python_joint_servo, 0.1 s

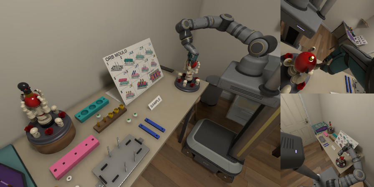R joints 21 74 89 89 -36 92 -94, 349 238 992, -1 0 -100, -95 31 1, 1, tips 14 28 104, 15 46 106, 5 37 53. Torso joints 578. Base. Camera 83 1041 1400, 49 -59 -64, -77 -64 0
arm.servo_j([0.368, 1.285, 1.551, 1.546, -0.628, 1.610, -1.639])
arm.gripper.move(0.001)
arm.move_thumb(0.014, 0.028, 0.104)
arm.move_index(0.015, 0.046, 0.106)
arm.move_middle(0.005, 0.037, 0.053)
torso.move(0.578)
base.move(0.000, 0.000, 0.000)

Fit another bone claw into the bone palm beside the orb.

arm.servo_j([0.369, 1.304, 1.532, 1.555, -0.643, 1.596, -1.661])
arm.gripper.move(0.000)
arm.move_thumb(0.015, 0.038, 0.101)
arm.move_index(0.016, 0.034, 0.101)
